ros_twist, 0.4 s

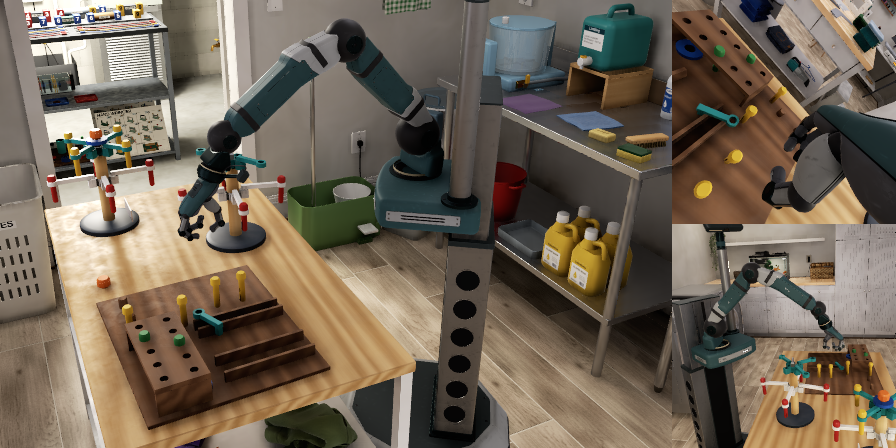R 515 381 185, -15 -14 -98, 75 63 -21, 14, tips 18 26 106, 17 68 108, 6 43 74. Base. Camera -40 1785 978, 15 -88 -46, -98 -17 0

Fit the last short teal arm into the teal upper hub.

twist: {linear: {x: -0.055, y: 0.199, z: -0.129}, angular: {x: 0.11, y: -0.39, z: 0.64}}
gripper: {position: 0.014}
thumb: {thumb_x: 0.000, thumb_y: 0.000, thumb_z: 0.000}
index: {index_x: 0.000, index_y: 0.000, index_z: 0.000}
middle: {middle_x: 0.000, middle_y: 0.000, middle_z: 0.000}
cmd_vel: {linear: {x: 0.000, y: 0.000}, angular: {z: 0.000}}
